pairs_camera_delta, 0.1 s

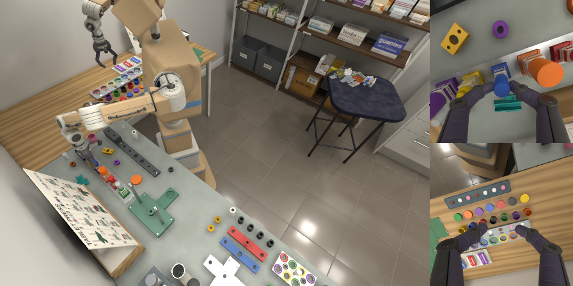R -639 -477 1305, -4 60 80, -84 42 -35, 44, tips 0 -31 146, 0 30 146. L -635 102 1137, -4 60 80, 56 67 -48, 19, tips 0 19 145, 0 -17 146. Base. Camera 1081, 4 -60 -80

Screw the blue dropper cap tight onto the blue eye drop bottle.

R: position x=+0 y=+0 z=+0 rotation rx=+0.1 ry=+0.0 rz=+0.0 grip=-1 thumb thumb_x=+0 thumb_y=+0 thumb_z=+0 index index_x=+0 index_y=+0 index_z=+0 | L: position x=+0 y=+0 z=+0 rotation rx=-1.3 ry=+18.6 rz=+24.6 grip=-15 thumb thumb_x=+0 thumb_y=-18 thumb_z=-7 index index_x=+0 index_y=+26 index_z=-12 | base forward=+0 left=+0 turn_left=+0.0
